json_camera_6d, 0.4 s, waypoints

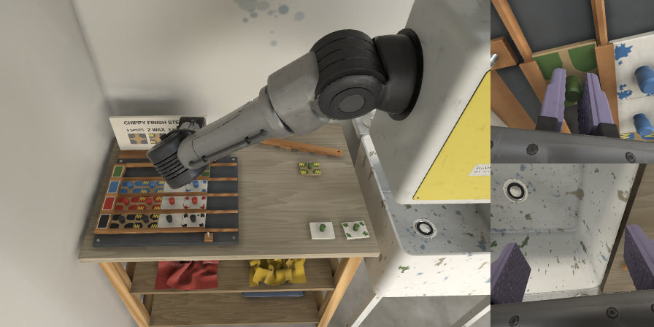R 561 9 964, -14 68 72, -95 10 -28, 94. L -156 13 1183, 0 67 74, -40 68 -62, 16. Base. Camera 1743, 0 -67 -74
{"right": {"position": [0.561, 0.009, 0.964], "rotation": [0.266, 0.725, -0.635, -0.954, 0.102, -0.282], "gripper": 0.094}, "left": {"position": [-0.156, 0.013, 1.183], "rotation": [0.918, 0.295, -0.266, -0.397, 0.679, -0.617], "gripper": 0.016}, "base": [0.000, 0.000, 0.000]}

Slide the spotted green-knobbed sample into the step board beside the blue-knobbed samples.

{"right": {"position": [0.561, 0.009, 0.963], "rotation": [0.266, 0.725, -0.635, -0.954, 0.103, -0.282], "gripper": 0.094}, "left": {"position": [-0.160, 0.014, 1.183], "rotation": [0.918, 0.299, -0.262, -0.398, 0.677, -0.619], "gripper": 0.028}, "base": [0.000, 0.000, 0.000]}
